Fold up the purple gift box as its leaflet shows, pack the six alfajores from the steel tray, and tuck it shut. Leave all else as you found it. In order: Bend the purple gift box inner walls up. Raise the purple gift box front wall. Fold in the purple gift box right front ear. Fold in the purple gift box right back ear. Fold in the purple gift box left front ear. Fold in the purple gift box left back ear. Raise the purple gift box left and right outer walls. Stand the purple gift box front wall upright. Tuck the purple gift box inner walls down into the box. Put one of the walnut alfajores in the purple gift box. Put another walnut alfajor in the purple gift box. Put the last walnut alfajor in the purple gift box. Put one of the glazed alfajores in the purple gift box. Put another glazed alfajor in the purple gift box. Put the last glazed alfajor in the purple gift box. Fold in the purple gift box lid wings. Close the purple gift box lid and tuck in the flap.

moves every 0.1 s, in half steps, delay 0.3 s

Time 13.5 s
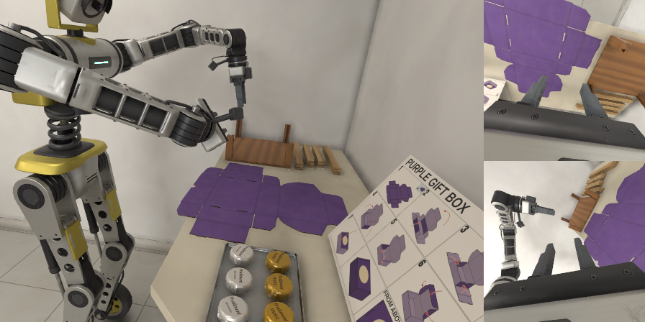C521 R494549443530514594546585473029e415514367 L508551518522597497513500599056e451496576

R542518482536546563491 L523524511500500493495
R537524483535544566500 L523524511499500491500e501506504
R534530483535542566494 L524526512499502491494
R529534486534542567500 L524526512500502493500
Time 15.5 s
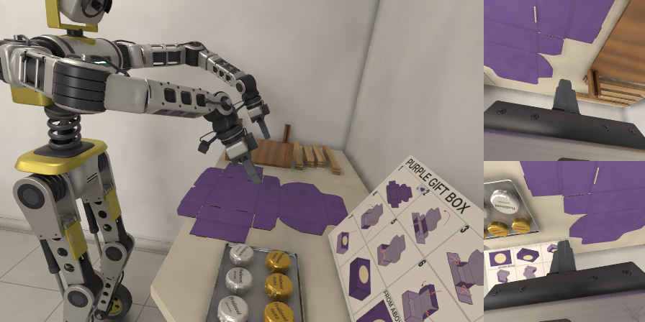C521 R520585428551586495510500599000e437525386 L536585532549587492516500599000e455515578

R516582498 L515582497e514544468
R509552499 L509550499e509528479
L504516499e503508490
L500500500
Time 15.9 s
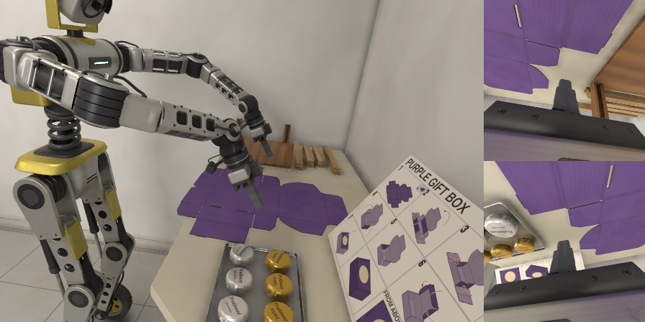C521 R524604427549587492516500599000e440533392 L540604532549587492516500599000e458526572

hold
hold
hold
hold
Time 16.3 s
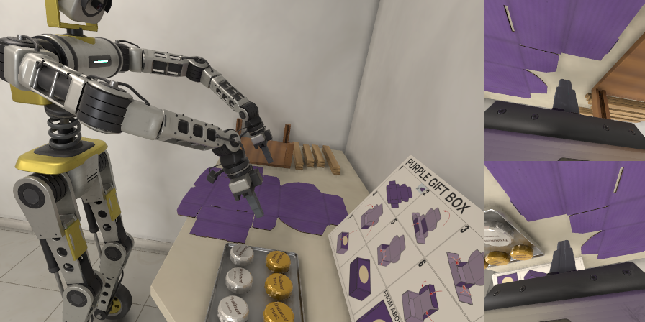C521 R524606427549587492516500599000e440534393 L541606532550586492516500599000e459527571

L501498502
hold
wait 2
R497522500 L497522500
R496542501 L494542499
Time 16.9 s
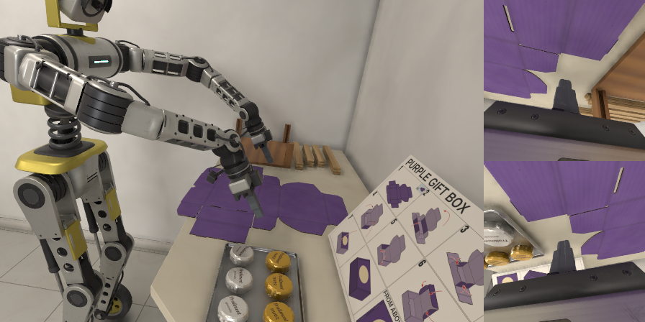C521 R524606427549587492516500599000e440534393 L541606532550587492516500599000e459527571

R496550501 L494550499
R496544498 L494544499498500501500
R496534498 L496534501
R497522500 L497522500
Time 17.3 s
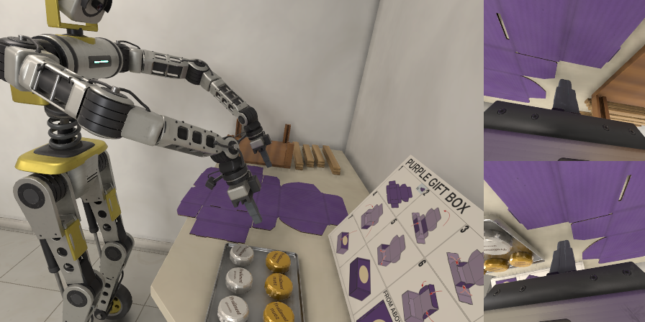C521 R523611427549587492516500599000e440537394 L540611532549587492516500599000e459529570

R498510501 L500510500
hold
hold
R485502503 L483502500
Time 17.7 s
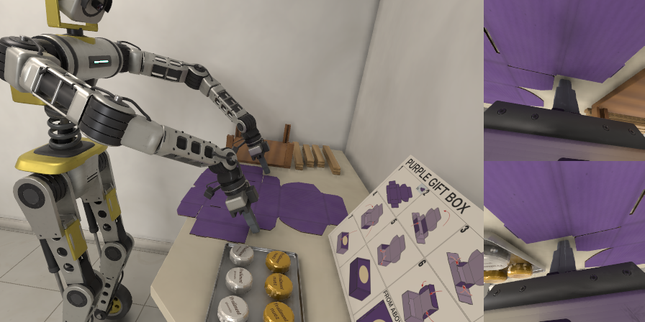C521 R523618427550586492516500599000e440541395 L540617532549587492516500599000e459534568

R471498504 L467500502e495480524
R457498502501498502500 L448500503500498500500
R452498498500496500500e480492465 L438498503500496500500
R452500498498496501500e483486470 L437500501501496502500
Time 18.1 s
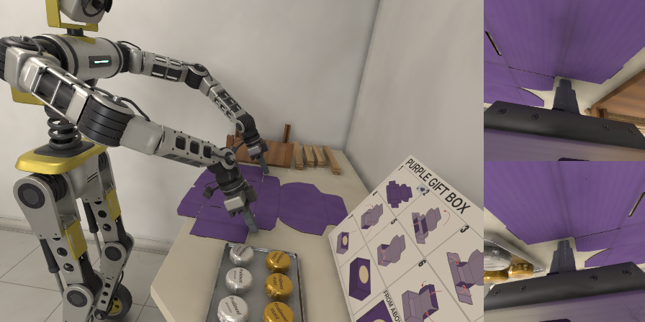C521 R520618427550586492516500599000e439541393 L537617532549587492516500599000e458532571

R453500500500496500500e482492471 L440500502501496502500
R453500500500496500500 L440500502500496500500
R454500498 L441500501500496500500
R473500500501498502500 L463500500
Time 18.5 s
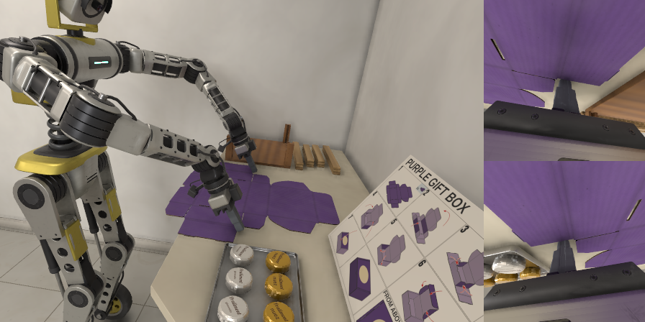C521 R511617427550586493513500599000e436539388 L525617532550587493513500599000e456529577

R491502501
hold
hold
hold
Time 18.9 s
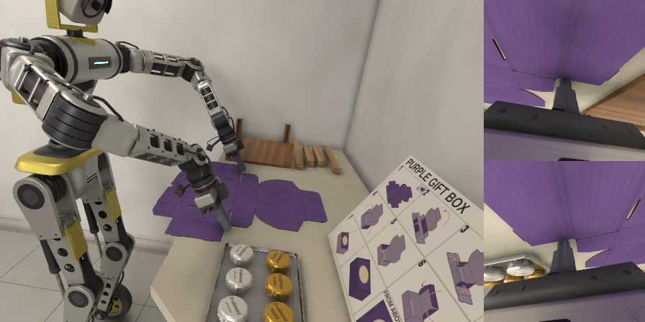C521 R503617427550587495511500599000e432539382 L515617532550586495511500599000e452529583

hold
R501462502490486500500 L500462497507514500500
R496428505482474498510 L495428496516526496510e495448514
R474438502471466491508 L474438504525534484508
R448472496461464484500 L450474516534536475507
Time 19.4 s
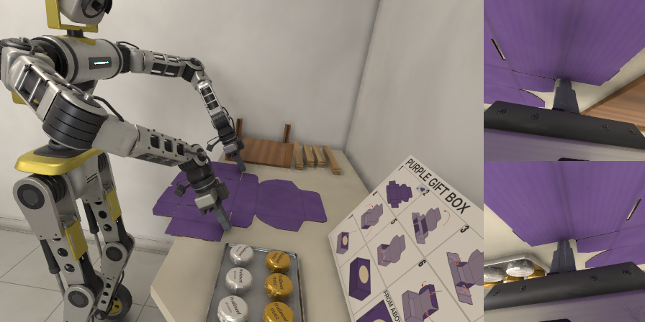C521 R503615427550587494507502600000e432537382 L515615532549587495515498599000e452527584

R436490494458462479505e479494478 L438492520536538471500e462524543
R435494495458462476512e479500481 L437494518537538469512e460538544
R433496496458464476500e480508482 L435496520535538467500e456538542
R432496498459464478506e479512485 L436496517535538467506e455538540
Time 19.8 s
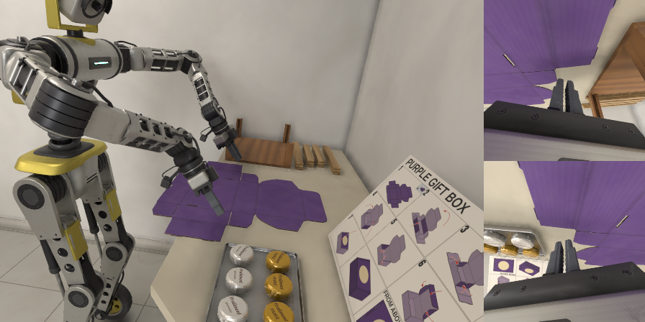C521 R496606427559580488486525596008e429532379 L508606534560580498535475590013e449522588

R432496498459464478500e473524483 L434496518535536467500e449540539
R433496499458462476506e458542479 L436494517535536467506e444538538
R433500496455464476500e446556477 L436498517535536467500e442536532
R435504495454468474505e443558482 L437502516539534465505e447536526
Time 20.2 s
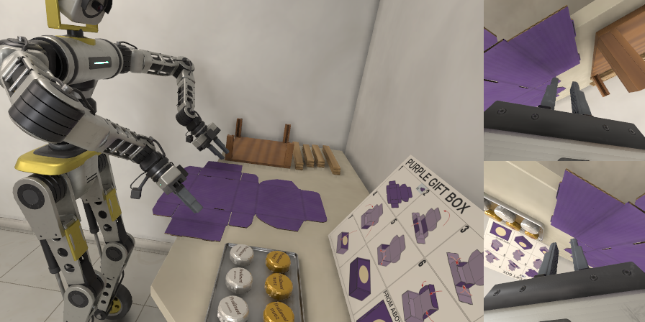C521 R481605426575564485468556576024e425533375 L494605538577564498548444567024e439530598

R439514494453474472500e448562493 L441514518540528464500e456544514
R442522495453478472504e455562503 L446524517542522462504e472548503
R446532494450480472500e457566509 L448532517544520461500e480554490
R455536496452484471500e457566516 L456538514541516461500e492558481
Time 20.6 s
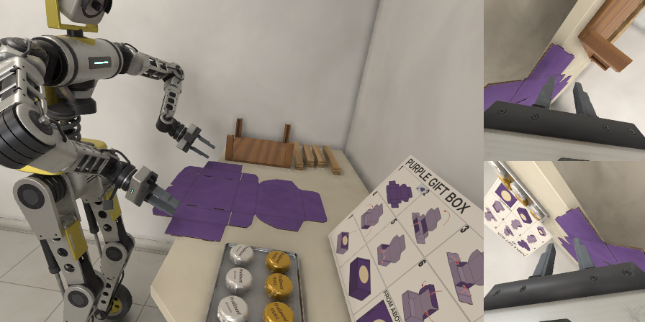C521 R465606425590541487467586539035e411547370 L478606543591541492542414531035e425541605

R480544497465490469500e478562528 L481546508527510463500
R508548497480494472500 L508548501512506469500
R516532498493498483500 L516532498503502483500
L507510500501500494500
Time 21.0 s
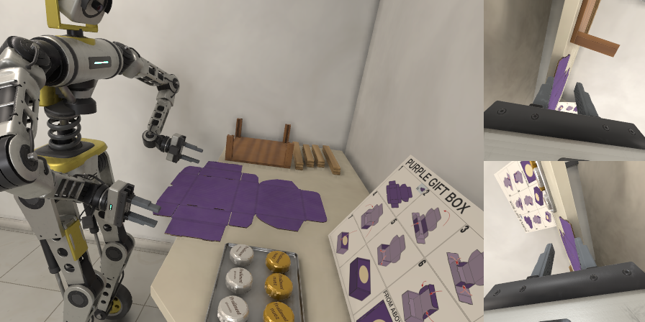C521 R456613424597520488481598507039e404558372 L469613546598520490520402502039e423550603

hold
hold
R526502498498500501493 L526500498498500501493
R553502499498500501489 L553500499498500501489
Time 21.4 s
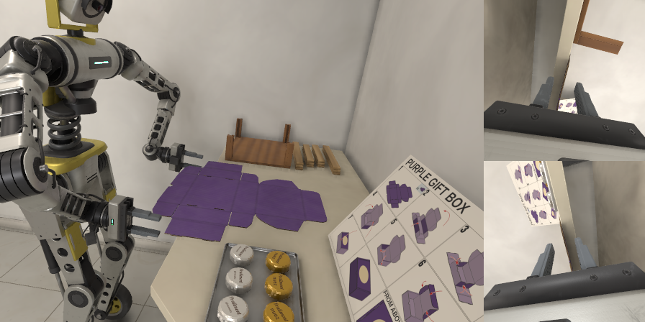C521 R457618424599508489492600501039e405565377 L471618546599508489508400499039e425558597

R565500498 L565500495
R560498494 L560498494
R535498494e517490503 L536498496
R513498498501500502472 L512500499500500500472
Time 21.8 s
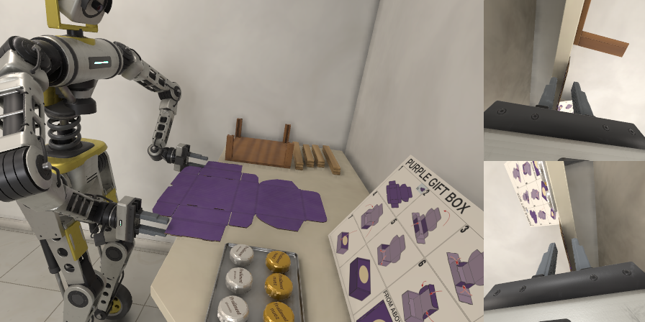C521 R467618424599508489492600500028e407564378 L480618545599509489509400499028e427557597

R500500500
hold
hold
R498502501500500507500 L498504501501500509500
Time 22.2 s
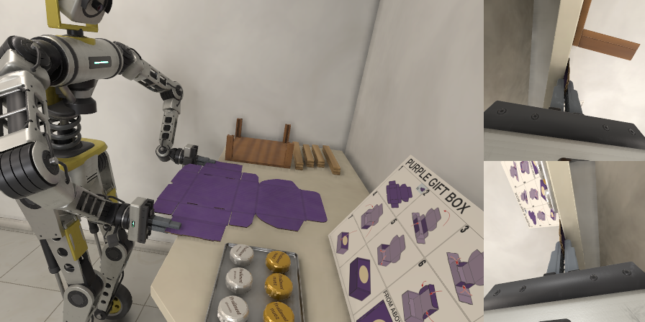C521 R472617423599508489492600501003e410563378 L485617545599507489507400500003e428557596

R504480499503500525500 L504480502504500526500
R508454497504500544500 L510456500506500543500e492420547
R510444493505500551500 L509444496506500550500
R509446489503500549500 L509446491506498550500
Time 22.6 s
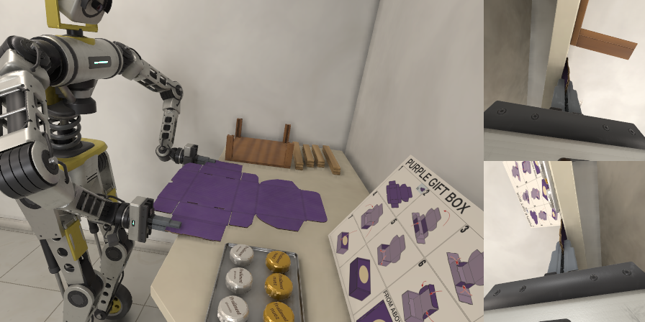C521 R472615423598513489487599502003e409560376 L486615545598513489513401499003e428553598

R505452484503500549500 L506450488506498550500
R503456480505500551500 L505456486506500550500
R502460482506500550500e490424475 L504460485506500550500
R500462483506500550500 L502462489506500550500
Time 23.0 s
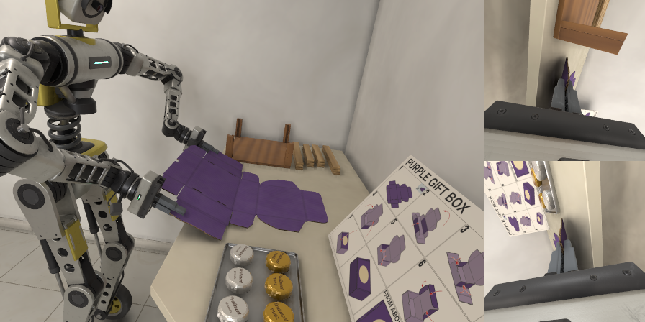C521 R474603421587548490453588505003e406543366 L488603543587548490547412495002e425537606

R496468488505500551500 L496468495506500550500
R493472493505500551500 L493472500506498550500
R490474497505500551500 L492474503506498550500
R489476498505500551500 L492476506507500551500
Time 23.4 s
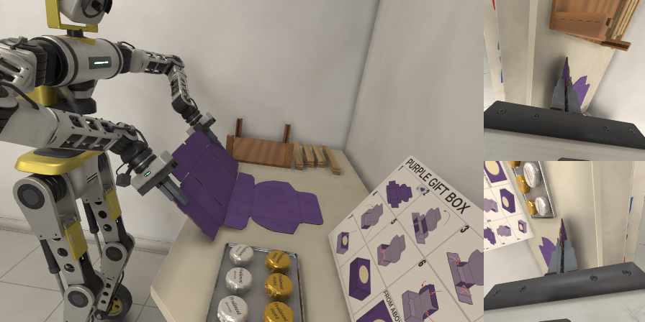C521 R474595418565575493425566508003e406529363 L488595540565575492575434492002e428527606

R484482499505502551500 L485482506507500551500
R477488499505502551500 L476488508507500551500e530470476
R470492499503500549500 L470492507506500550500e530472476
R470498499503500549500 L470498507508500549500
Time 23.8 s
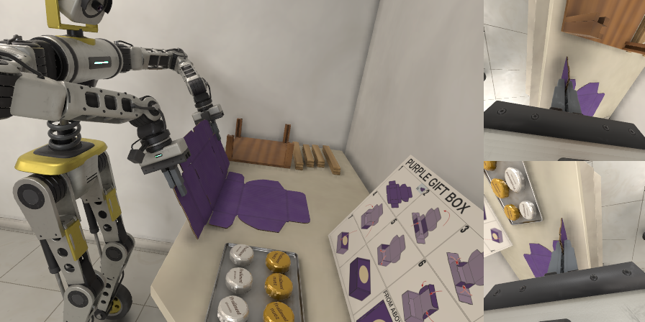C521 R472589418534594497407535511003e410522364 L486589540534594495593465490002e433521603

R477518499504500546500 L477518506507500547500
R487540499503500542500e543510526 L486540505508500541500
R493554497502500533500e538516525 L494554505507500534500
R498564497500500527500e536522526 L496566505505500528500
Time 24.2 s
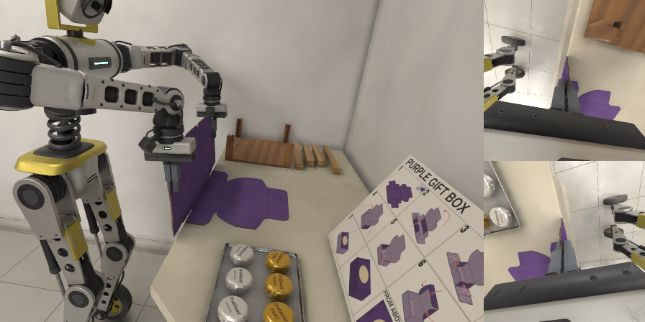C521 R467588419505600500401505511003e415520367 L481588540505600498599495488002e437517600

R506536498499500513500 L505536504
hold
L504508502503498498500
hold
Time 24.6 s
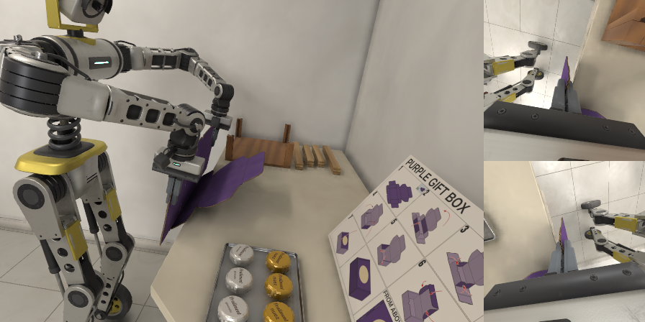C521 R466597419482598503402482510003e423523372 L480597540482598501598518488002e446520592

hold
R506472495496502484500 L507472503501498484500
R511442495494502467500 L511442502499498468500
R518446494493502456500 L518446502498498457500
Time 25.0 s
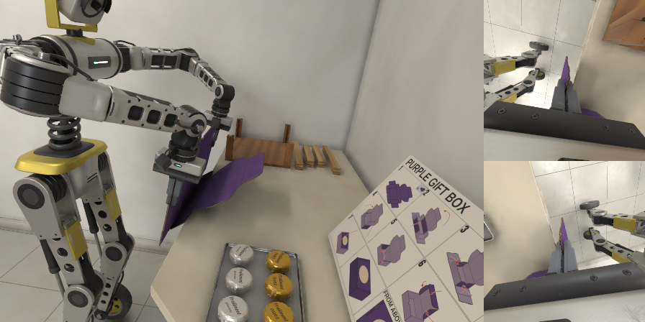C521 R466597419482598503402482510003e423523373 L480597540482598501598518488002e446520592

R525476494493502453500 L526476501498500452500
R527502493492500451500 L528502502497500451500
R521514495491500450500 L522512504497498451500
R514518495493502449500 L515516504495498449500
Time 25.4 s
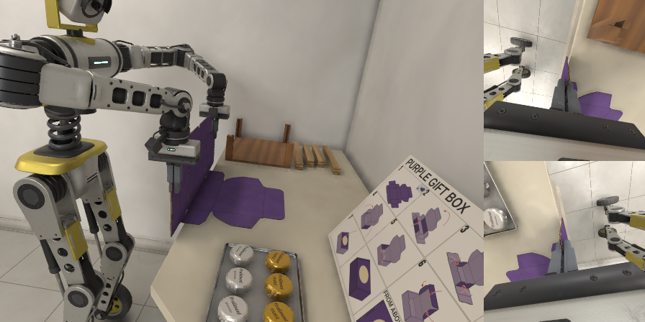C521 R470588419510599500401510511003e416520367 L483588540510599498599490489002e438517599

R511520495493502449500 L512520503495500449500
R508524494493502449500 L510524503495500449500
R504530495492502451500 L506530505495500449500
R495534496492502451500 L502534506495500449500
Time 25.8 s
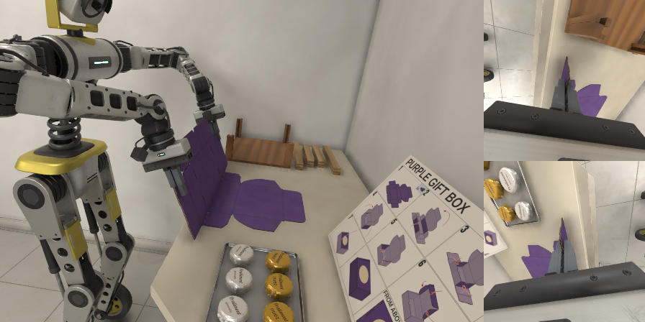C521 R473591419545589495412546510003e409524364 L487591539545589494588454490002e431522604

R490540497494502450500e490548503 L499538508495500449500e485540503
R489542498494504450500 L497542510497500451500
R489542498492504451500 L497542510495500452500
R486544498492504451500 L494544509495500452500
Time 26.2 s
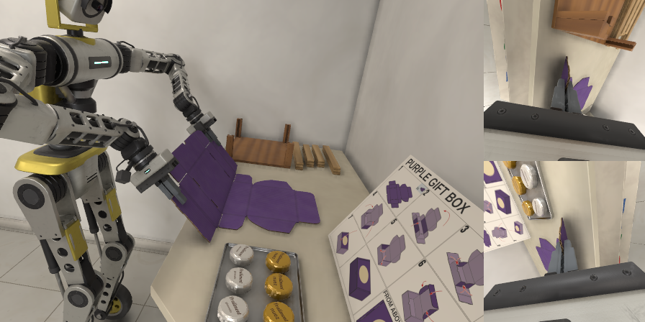C521 R473597419571570492431572508003e405531363 L488597539571569491569428492002e427528606

R485546496492502451500 L491546509495500452500
R486548495493502453500 L489548508495498452500
R486548495496502456500e512570541 L487546507496498456500
R488542497497502468500 L490542507497498468500
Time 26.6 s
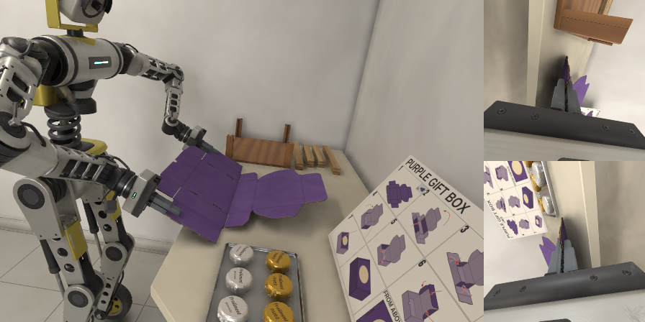C521 R471606420591539488461592505003e406544366 L487606540591539487539408495002e427539604

R492534496498502480500 L495534506498498480500e509540469
R494522495499502491500 L497522507
hold
R496506495 L499506506501498504500
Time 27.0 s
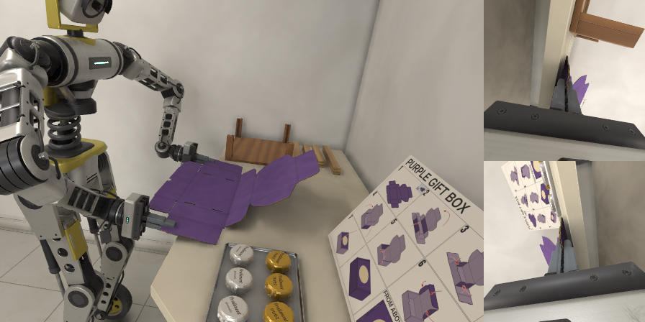C521 R469615420599510488490599502003e408559374 L485615540598510486510401499002e429555597

hold
R496506495499502506533 L499506506501498504533
hold
hold
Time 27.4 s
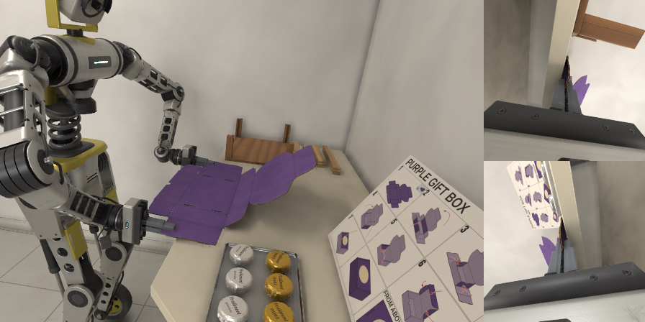C521 R468617420599507488493600501003e408562376 L484617540599507486507400499002e430557594

hold
R496498501 L496498501
R475500503501500502500 L474500504500500503500
R451502508501500504500 L449502505501500504500
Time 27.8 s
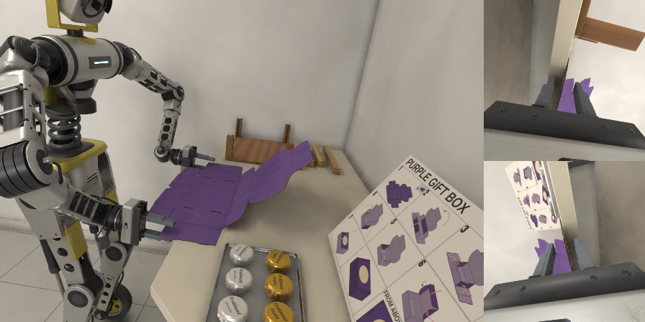C521 R468618419599509487491600501036e408562376 L484618541599509487509400499035e430557594

R440502509501500504500 L439502507501500504500
R440500509502496506492e465504486 L441498508500502507503
R454486511507482517500e460468462 L459474495502508526500e470460541
R468472513512468531489e458424442 L479450481503514545500e466422559
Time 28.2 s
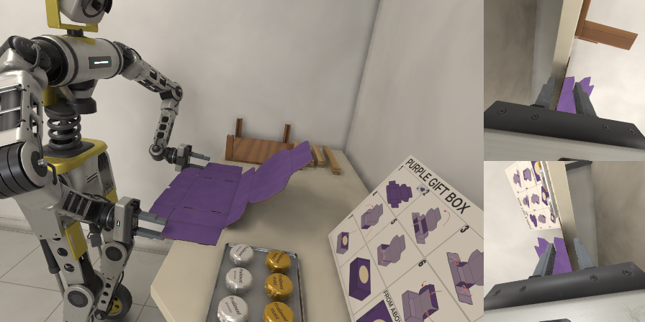C521 R461618420598511487489599501036e406562375 L477618542599511487511401499035e428557596

R474468522517460537500e443406438 L491440467500516552500
R472470533519460536492e439414450 L497446458499516553507
R472480557518466532500 L512462445496516550500
R474494580518472529495 L527480431492514547505
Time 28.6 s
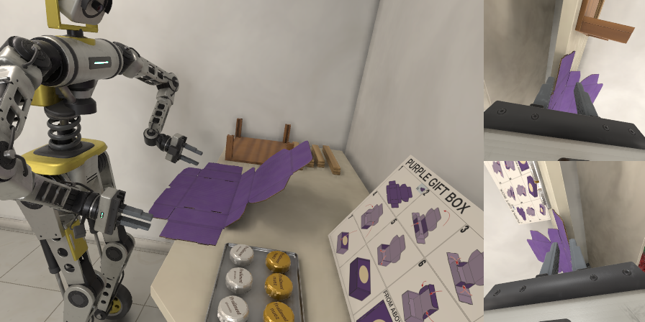C521 R451613424595531508469595505020e394550364 L469609539590538480538408496038e420544607

R478502592519474526500 L537490424492510547500
R477504595518476524500 L540494422495510548500e588466454
R478506592516478523495 L539496420495510548505e595454441
R484516583513484518500 L538496423494508546500e590446433
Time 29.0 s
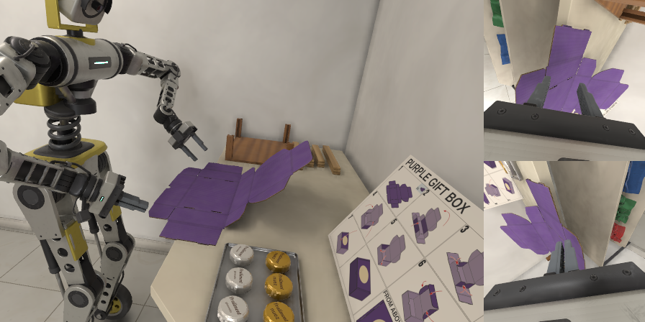C521 R446611437583546531449586508004e391543361 L473603527571563470565424494050e423536608

R489526574511488515500 L537494424494506546504
R497536564507492510500 L537496424493506545500
R504544554e544548544 L535498425494506544500e557482425
R509542543e538542542 L535504425493506542500e546514430
